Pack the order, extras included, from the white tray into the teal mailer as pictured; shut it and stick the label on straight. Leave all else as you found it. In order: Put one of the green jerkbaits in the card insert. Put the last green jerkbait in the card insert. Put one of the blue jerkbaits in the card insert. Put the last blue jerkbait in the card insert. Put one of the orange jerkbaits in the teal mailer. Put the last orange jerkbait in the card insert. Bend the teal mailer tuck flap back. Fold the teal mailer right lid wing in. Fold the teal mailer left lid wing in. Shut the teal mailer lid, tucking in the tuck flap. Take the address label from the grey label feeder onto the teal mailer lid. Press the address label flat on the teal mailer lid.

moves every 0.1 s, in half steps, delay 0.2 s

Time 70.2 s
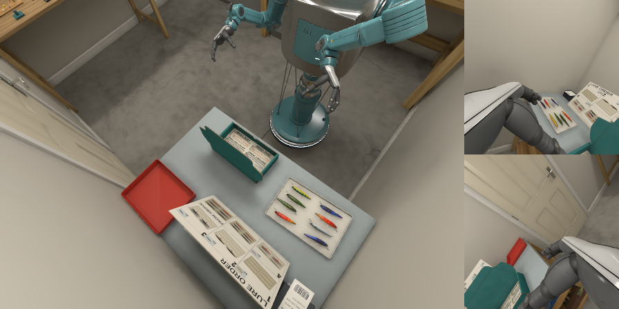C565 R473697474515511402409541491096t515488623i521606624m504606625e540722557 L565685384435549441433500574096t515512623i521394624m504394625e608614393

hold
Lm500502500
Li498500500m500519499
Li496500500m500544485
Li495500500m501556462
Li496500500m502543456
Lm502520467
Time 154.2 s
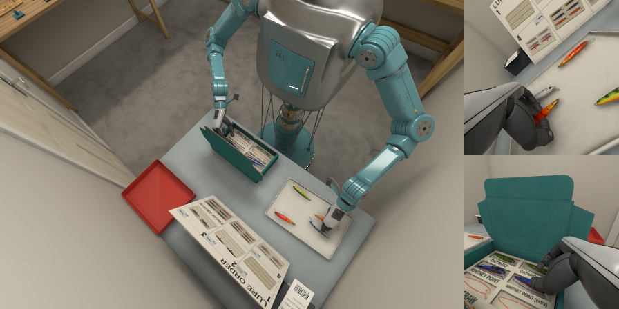C565 R476732377544577454435492425008t515530624i516564626m506543574e464692490 L573751281500600500552500586005t517468607i518439607m506456574e638682348

Li500502499m500500497
Lt501497499i501503499
L501504503m500500497
Lm500500497
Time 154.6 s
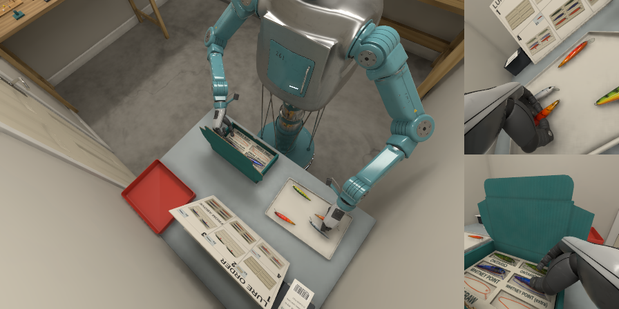C565 R476732377544577454435492425008t515530624i516564626m506543574e464692490 L573751281500600500552500586005t517469606i518440607m507456572e638682348

Li500503500m500500497
Rt500498500i500502500 Lm500500497
R503498497501496503500t500496500i500503500 L501500503t500498499m500500497
R509494495502492505500 L501494503
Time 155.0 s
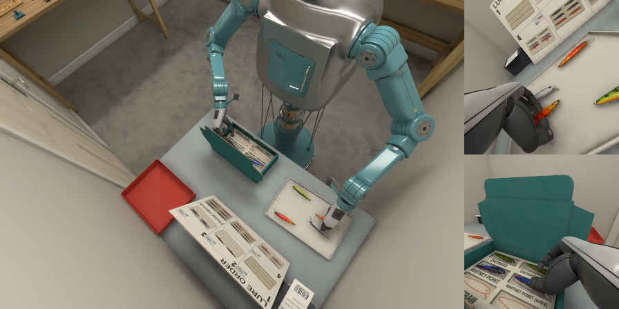C565 R476732377544577454435492425008t515530624i516564626m506543574e464692490 L573751281500600500552500586004t518468606i519441607m507456569e638682348

R515488491501484507500i499502500 L500488500
R522484489503474510500 L500482500
R528476485503466514500 L499474502
R533472481501460518500 L497464503501504498500
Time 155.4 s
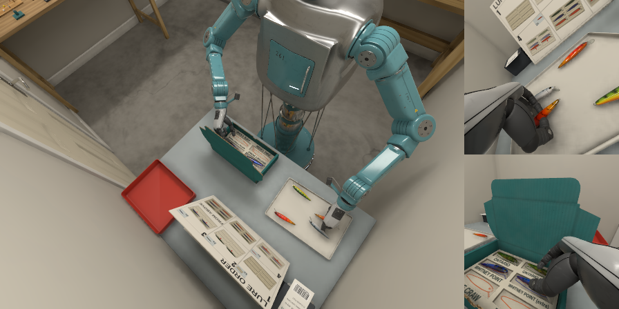C565 R478730375544579458442490419013t515526624i515567626m506543574e460689487 L573749281500600500552500586004t518467606i518440608m507456566e639681348

R538470481499458519500 L487456516501512496500
R538470481499456519500 L478450534503522493500
R538470481497456518500 L460462561503538486500
R538468481495456517500 L445474583503554482500
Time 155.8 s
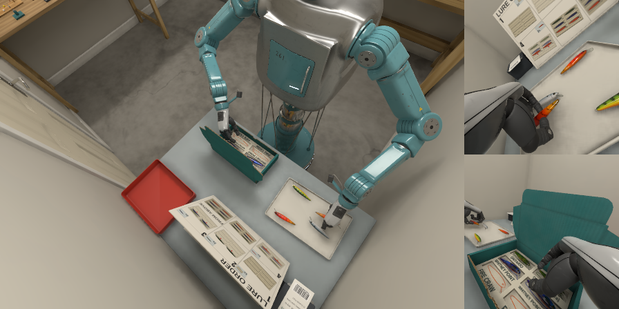C565 R485725372543585471470484406014t515526624i515567626m506543574e452682478 L571741284502600501557498582004t518467606i518440608m507456566e642676345

R540468482493456517500e475460449 L436482599500562478500
R540468482491458516500e478460448 L436482606496566477500
R540468482489458517500 L436478610494568478500
R540470482489458517500 L436476610491568479500
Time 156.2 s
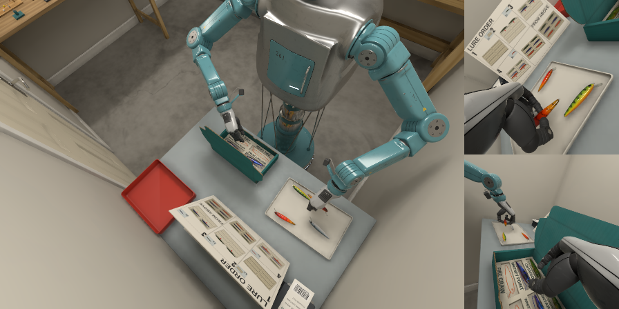C565 R493718368539590481504478402014t515526624i515567626m506543574e447674467 L560735302517599497583488554004t518467606i518440608m507456566e639674341

R540468482486458514500 L436476610486570481500
R540468482484456513500 L433478611483572482500
R540466482482456512500 L433480611481572482500
R542466482481458510500 L433482607481572484500i501504498m500499499
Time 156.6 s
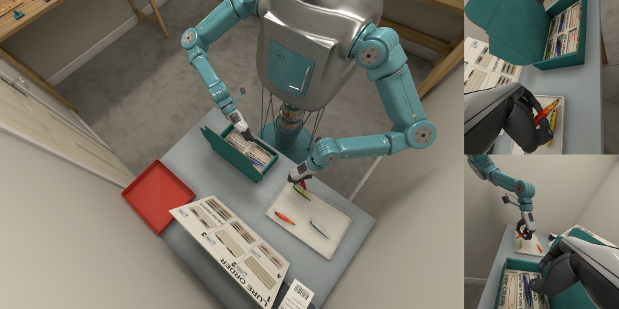C565 R502712364534593484536471411014t515526624i515567626m506543574e446668457 L547730325525594477597476509004t518467606i518440608m507456566e628680339

R544472481482460508500 L439486598481568488500
R544482481483462506500 L446488586482560491500
R537500483486470503500 L457490569483550493500
R528516485491482501500 L467492556486540497500
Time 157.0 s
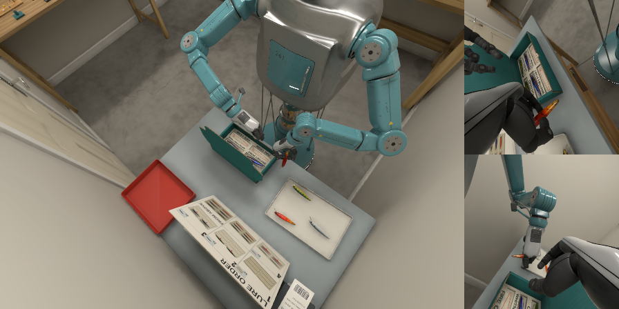C565 R511705360532593482563464431014t515526624i515567626m506543574e449668448 L533727346517586452586464465004t518467606i518441608m507455565e610688339

R518520492496492500500 L475496540492528499500
R510516496 L482498527496520499500
R503510497 L491498516498510499500
hold
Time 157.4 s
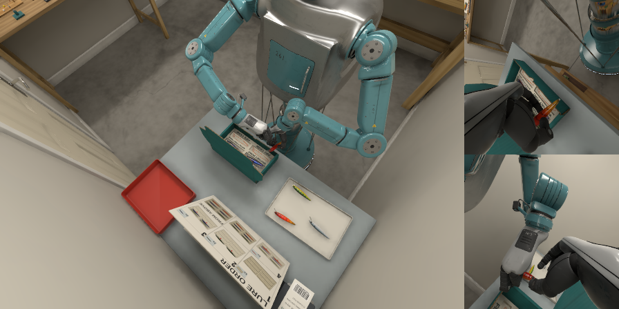C565 R517708358534592480571461441014t515526624i515567626m506543574e452671444 L526725356504581441573457447004t518467606i518441608m507455565e602690340

L500500500500500500500
hold
R500502500
R506516496503498499500
R514532493505496498500
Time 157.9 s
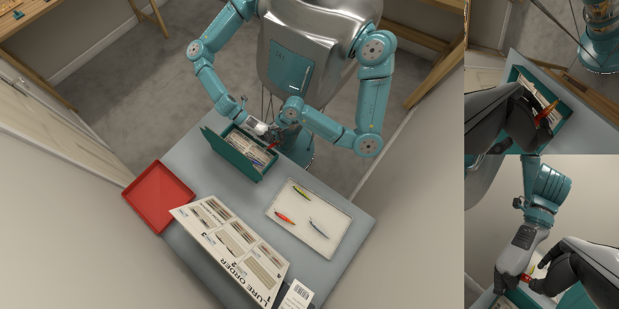C565 R517709358534592480571461441014t515526624i515567626m506543574e452671444 L526725357503580441571457445004t518467606i518441608m507455565e601690340

R517540490503496497500
R516538492
R513530494
R508520497t500503500i500497500
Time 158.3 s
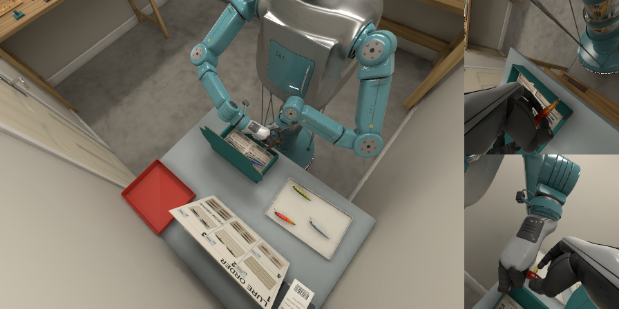C565 R520716356536592483572461442014t515526624i515567626m506543574e457676442 L526725357503580441571457445004t518467606i518441608m507455565e601690340

Rt500505500i500494500
Rt500505500
Rt500505500i501494500
Rt500504500i501494500
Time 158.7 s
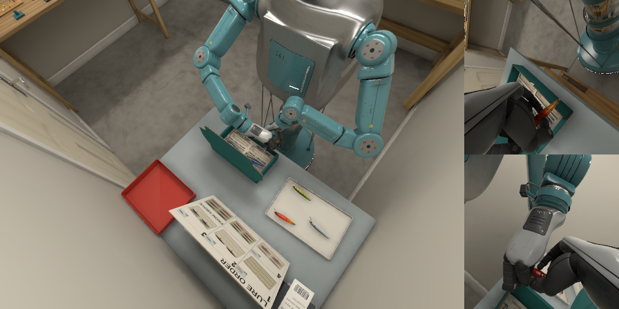C565 R521719355536592483572461442007t515530624i515562626m506543574e458677441 L526725357503580441571457445004t518467606i518441608m507455565e601690340

Rt500504500
Rt500503499i500496498
Rt500505498i501494497m500500497
R500502500
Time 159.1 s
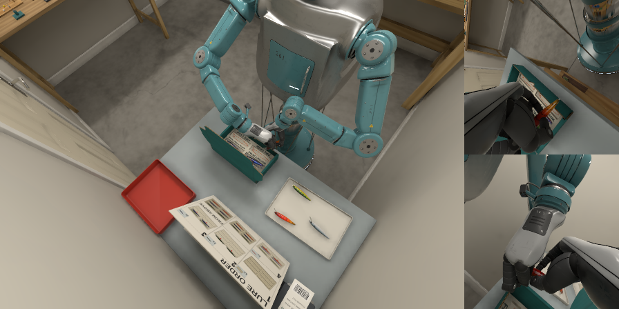C565 R521719355536592483572461442005t515532625i516560626m506543574e458677441 L526725357503580441571457445004t518467606i518441608m507455565e601690340

Rt500508498i501492498m500500497
Rm500500497
hold
Rm500500497
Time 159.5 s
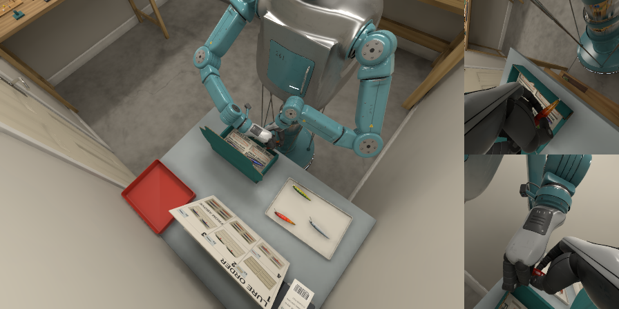C565 R521719355536592483572461442004t515533624i516559626m506543571e458677441 L526725357503580441571457445004t518467606i518441608m507455565e601690340

hold
hold
Rm500501498
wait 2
Lt500499500i500502499
Lt500499500i500501500
Lt500501500i500499500
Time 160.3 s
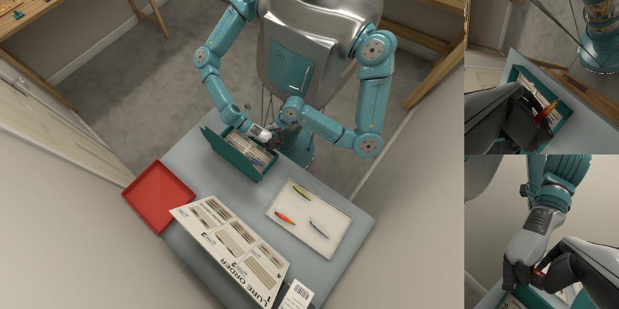C565 R521719355536592483572461442004t515533624i516559626m507545566e458677441 L526725357503580441571457445004t518467606i518441608m507455565e601690340

Lt500502500i500498500
Lt500503500i500498500
Lt500503500i500497499
Lt499505500i499493500m500501503
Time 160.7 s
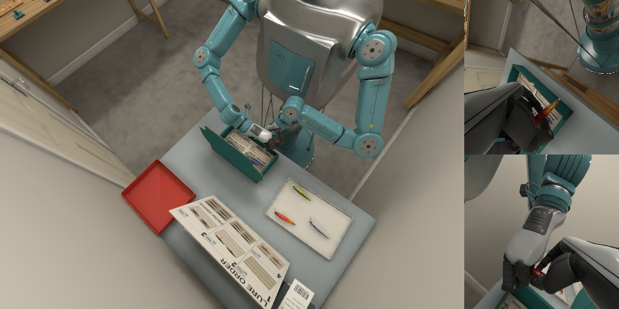C565 R521719355536592483572461442004t515533624i516559626m507545566e458677441 L526725357503580441571457445007t518469606i518438608m507455565e601690340

Li499495500m500501505
Lm500501507
Lm500500506
L499496504
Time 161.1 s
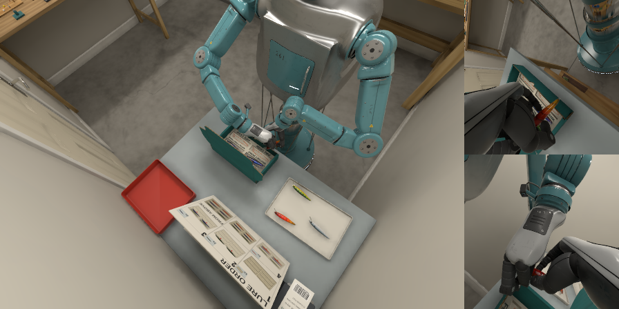C565 R521719355536592483572461442004t515533624i516559626m507545566e458677441 L526725357503580441571457445014t517474606i517433608m507456570e601690340

L498486510
L499476519
Rt501507498 L498464525m500500501
R498500499503502499500 L498456532
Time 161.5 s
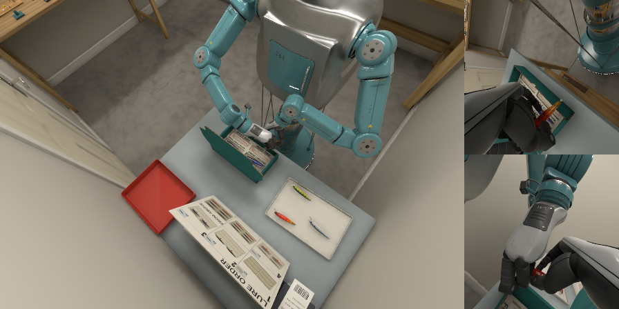C565 R521719355536592483572461442004t515533624i516559626m507545566e458677441 L525722359503580441571457445015t517474606i517433608m507456574e599690341

R493500501503506499500 L500452532503500499500
R488500504505512498500 L504442532508500497500e455488495
R480500507508520497500e481484516 L513422533517498494500e447462472
R472500506512530496500 L519406523525492491500t500499500i500501500e451436450
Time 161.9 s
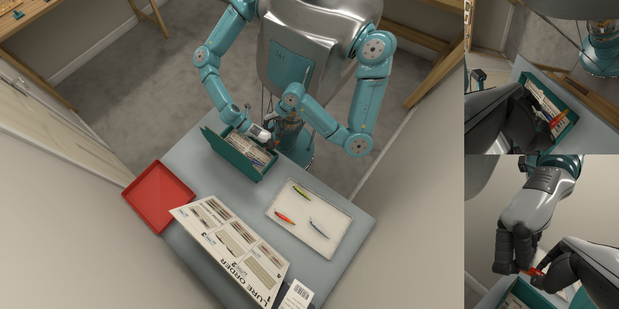C565 R520719356536592484569462438004t515532624i516559626m507545566e457677442 L526711366503582443571458444015t517474606i517433608m507456574e591690341

R467502508517538496500 L522398498533484492500e473418438
R466504510517544494500 L519406464532468496500e513408432
R468502511518546492500 L510426428520450504500e548404435
R474502511521546491500 L499448400509438510500e568418450
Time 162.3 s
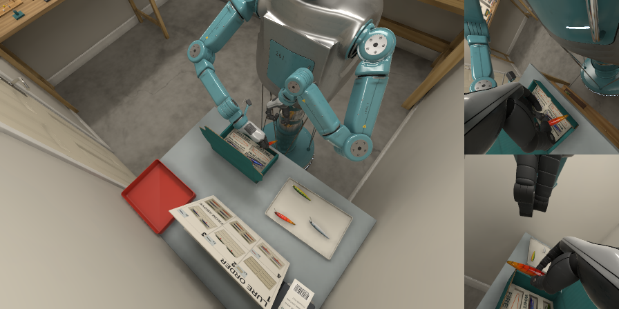C565 R513720357534593484548468418004t515532624i516559626m507545566e452672447 L530692367512592462577467445013t517473606i517433608m507456574e586674329

R481504510523548490500 L496468386504434512500
R485502505523548492500 L498486383503434514500
R490502503521548491500 L500502382502436516500
R494502504522546489500 L505516381502438516500
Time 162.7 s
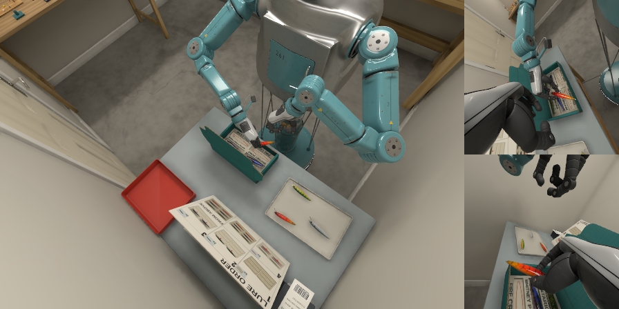C565 R508720360535593487515481403004t515532624i516559626m507545566e452676453 L530684344520595474596476485013t517473606i517434608m507456574e600662322

R496500505522546487500 L508528385504440517500
R496498505520546487500 L506542390501442518500
R493496506521546485500 L498558398496444516500e527528518
R493496506519546484500 L490572407494448510500
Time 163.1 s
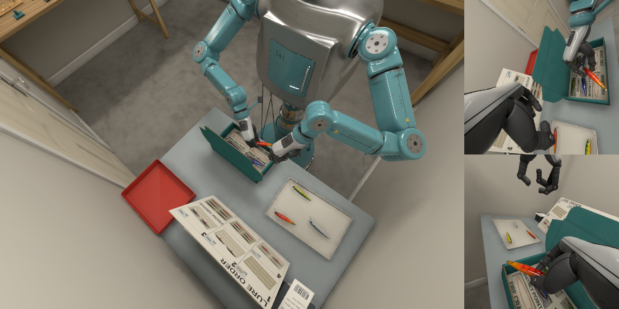C565 R507720361540591489480496402004t515532624i516559626m507545566e457683454 L531689320517598486595488529013t517473606i517434608m507456574e613663323

R493496506518544483500 L483584420491452507500
R495506507516542483500 L476592432486454503500
R495526507514540482500 L472598441486458498500
R495542507510530487500 L471600449486462497500
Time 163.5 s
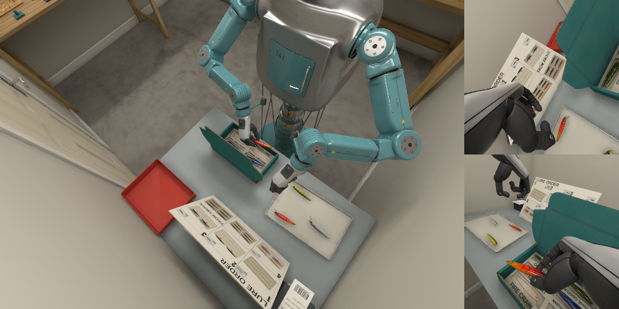C565 R506719362547587486450513414004t515532624i516559626m507545566e461687454 L528706302517598486578495562013t517473606i517434608m507456574e610671327

R497544503506518491500 L473600455487466495500
R499536502503508497500 L481592462489472496500
R500526500 L490576472491480496500
R500514500 L494556483494488498500
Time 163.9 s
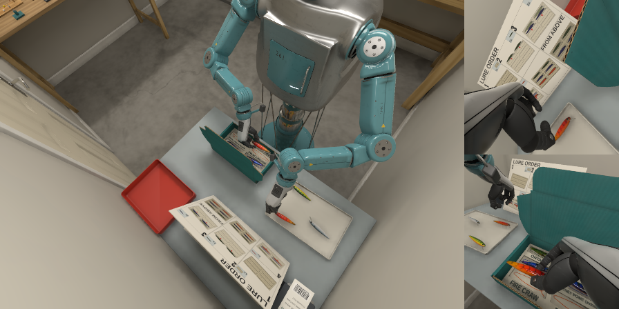C565 R505728363551584483439522424004t515532624i516559626m507545566e465692456 L523726292524596484560498580013t517473606i517434608m507456574e599680332

L497540492496496499500
R500502500 L501526496
hold
R500500500t502507498i501493498 L500504500500500500500
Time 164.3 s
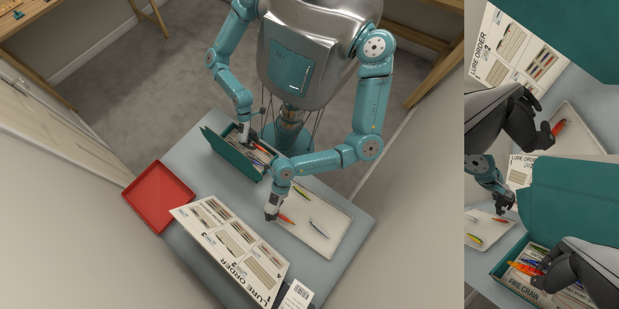C565 R505730363551585483439522424004t515532624i516559626m507545566e466692456 L523735289526595483555500583013t517473606i517434608m507456574e595683334

L499500502
hold
R500508500498500499500 L504510500
R498524499497500497500i501492498 L512530496
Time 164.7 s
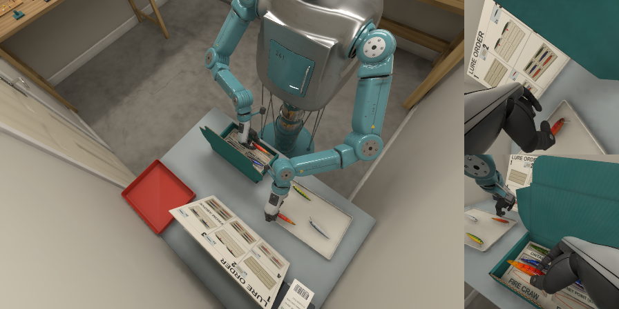C565 R505730363551585483439522424004t516533624i516559626m507545566e466692456 L523735289526595483555500583013t517473606i517434608m507456574e595683334

R497538501498502495500m500500499e504506512 L518542492
R496542500496502494500t500507499 L518546492
R496538499 L516540493499500502500
R498532499496500499500 L512530496
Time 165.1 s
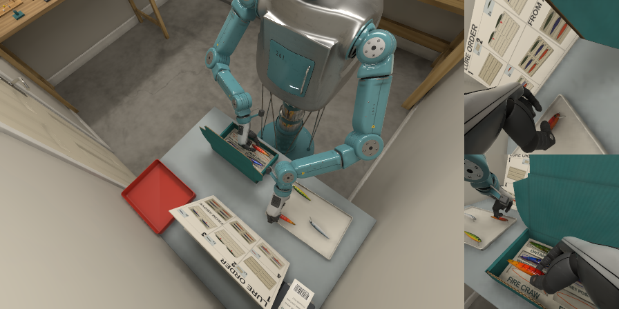C565 R505736362553583481439522424004t516533624i516559626m507545566e467694459 L526743287526595483555500583013t517473606i517434608m507456574e597685336

R500524500 L508518497
R500516500 L503510499
R500510500t500504499i501496499 L502508501t500498500i500501500e500496496
Rt500501500i500499500 L503508503t500498499i500503499m500500499
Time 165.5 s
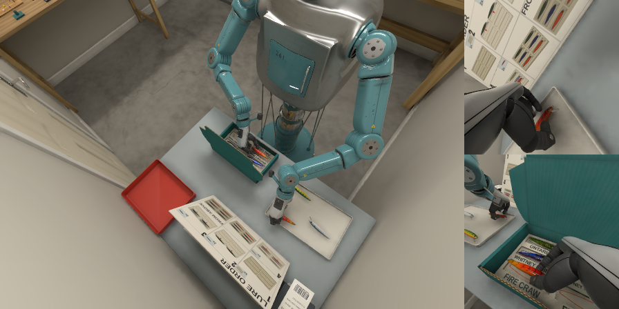C565 R505742362554582480439521424004t516532625i516559626m507545566e468695460 L528748287526595483555500583013t517473606i517434608m507456574e598686337

Rt500499500i500501500 L505508504t500499500i500502500m499500500
Rt500498500i500501500 L505510509
R500496500t500498500i500502500 L505510509t501498500i501503499m500500498
R501492498t500497500i499503500 L504510506t501498499m500500497
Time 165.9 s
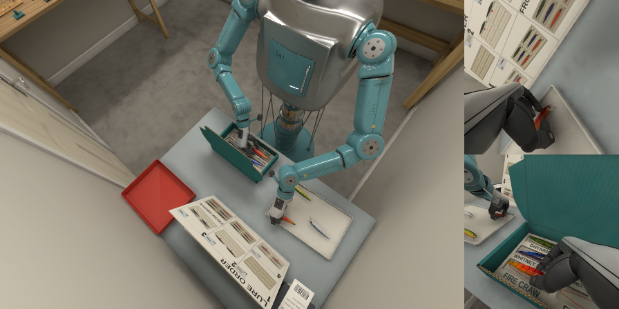C565 R505742362554582480439521424007t516531625i516560626m507545566e469695460 L528749287525595482555501583011t517472606i517434608m506456574e598686337

R501482498t500497500i499504500
R501470498t500499499i500503499m500500502 Lt500498499i500503499m500500497
R498460499t500501499 Li500502500m500500497
R498454499t499502499i500500499m500498505 Lt500499500i500501500m500500497
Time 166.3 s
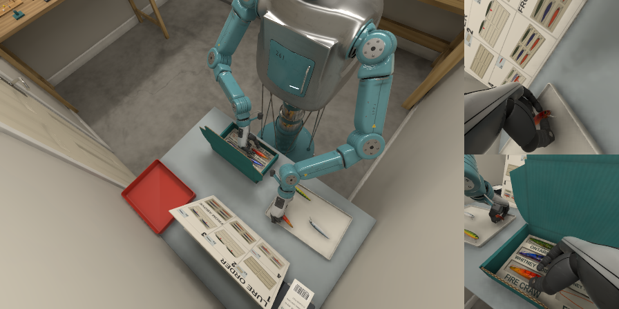C565 R505739362554582480439521424011t516528625i515564626m507545566e468695460 L529750288525595483555501583007t518469605i518438606m506456571e599686337

R500460500t499501500m500498505 Lm500500497
R502480501m500501504 Lt500499500i500501500m500500499
Rm500501503
R500500500m500500502
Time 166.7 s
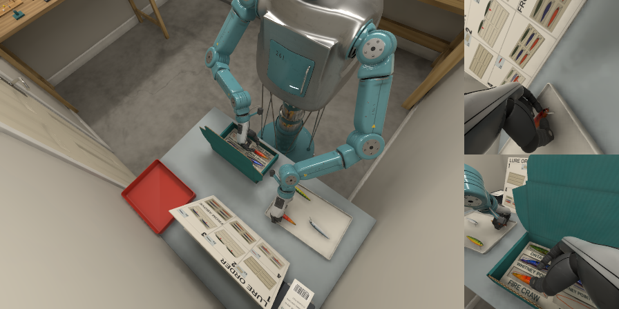C565 R505731362554582480439521424009t515530624i515564625m507543571e466693459 L529750288526595483555500583006t518468605i518439607m506456567e599686337

Rm499500502 Lt500499500
L500498500
Rm500500501 L500494500i500502500
R500496500t500497500i500503500m500500501 L500488500
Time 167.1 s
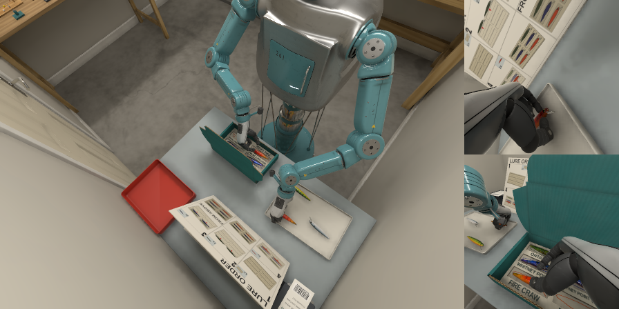C565 R505731362554582480439521424009t515530624i515564625m506544573e466693459 L529750288526595483555500583005t518467605i518439607m506456567e599686337

R498490499 L500484500t500499500
R497482501501502498500t500497500i500503500e491492496 L500480500
R495474502501506498500e489490496 L502472501i500502499
R490466504501512496500 L503462508501502498500
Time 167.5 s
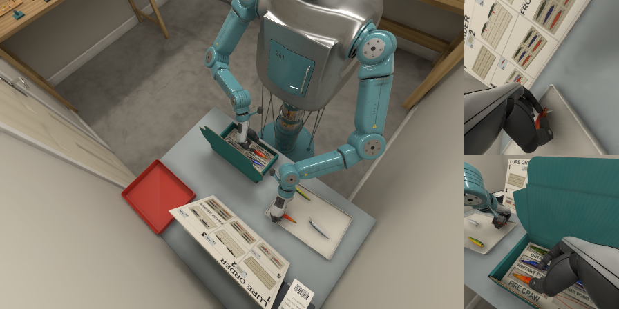C565 R505729362554582480439522424013t515527624i515566625m506544574e465692459 L529747288525595483555500583004t518467606i518440607m506456567e599686336

R481458510503520493500 L508452518499508497500
R473458513506528490500 L512448539498516495500
R468466515507534488500 L519452564497526490500
R465472516508536486500 L521460586497534486500
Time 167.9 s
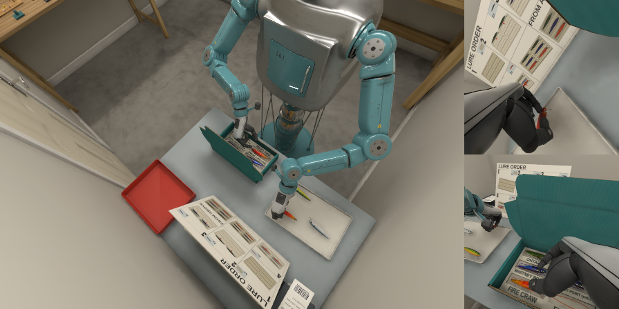C565 R501721364555580474430527434014t515526624i515567625m506544574e464691459 L530737293526595480560500580004t518467606i518440607m506456567e605683334

R463470517508536486500 L515468601497540481500
R464466515508536486500 L503474609496544479500t500498499i500503499
R462464515508536486500 L489476612493544474500e481502499
R461464512508534486500 L478478612488546471500t500497499m500500499e454510501
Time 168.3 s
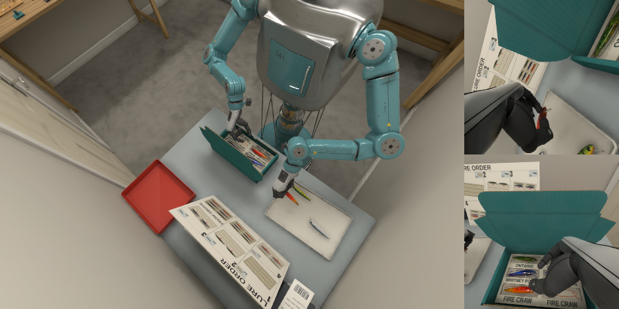C565 R493714367554575463418538457014t515526624i515567625m506544574e463691461 L533729312530590469580494560004t518467606i518440607m506456567e611682334

R459462510506534485500 L467482609484550470500
R463466507503534486500 L455488605479552468500m500499498
R473474502503536488500e500496489 L443494598472554469500i501503499
R490490498503536488500e509504482 L432500587467556469500
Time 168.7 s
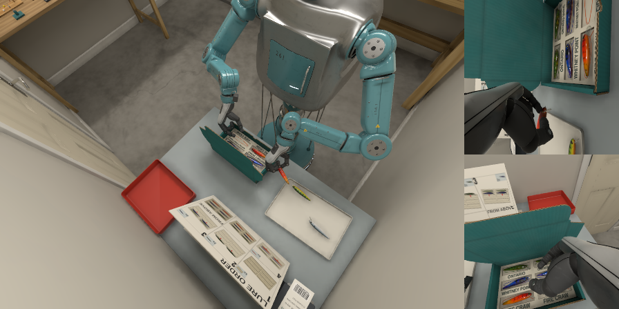C565 R484706369551571452415548480014t515526624i515567625m506544574e463691460 L527725335533578447593480529004t518467606i518440608m506456566e599685336

R513510490502536490500 L426506571463556470500t500498499
R528528483502532494500 L426512554461552473500i500502499m500501501
R532534479501524498500 L434514540462546476500m500501502
R529534477501516498500 L443514529467540480500
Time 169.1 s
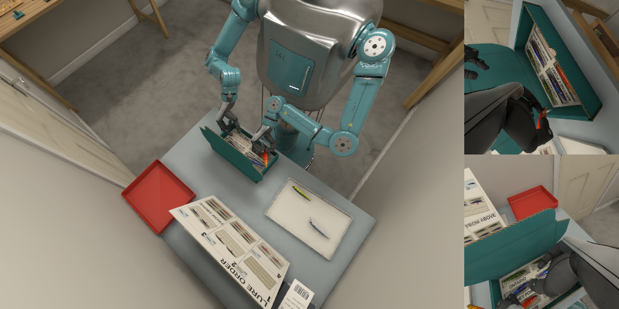C565 R485707366543569441416555503014t515526624i515567625m506544574e468693456 L511725349520553418593463499004t518467606i519440608m506456566e578687342

R522528479501510498500 L453510520473532487500e456486512
R514520482 L467508513480524490500
R509514489 L477506508486518492500t500497499i501503498
R505510493 L484506507493512497500t500498500i501503499
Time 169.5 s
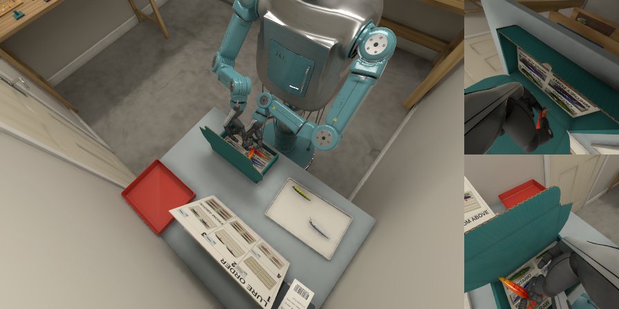C565 R490713362538569438417555510014t515526624i515567625m506544574e473696452 L501727354504532405586450487004t518467606i518440608m506456567e567685345

hold
L497500501500502500500t500498499
hold
L500500500
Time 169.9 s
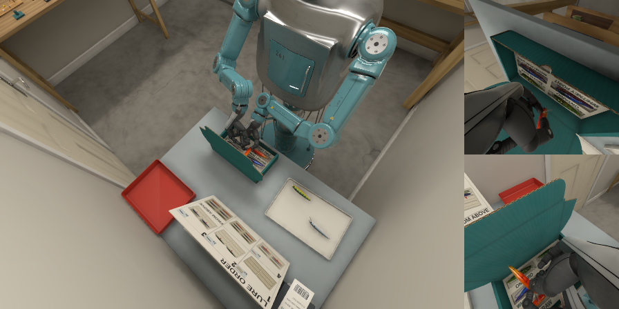C565 R490714361538569438417555510014t515526624i515567625m506544574e474696452 L498727354499529404584448484004t518467607i519440608m506456567e566685346

R500498496506496500500
R499496487519488497500e479470461
R501502477527482496500e465450443
R507516466532480496500e469442432
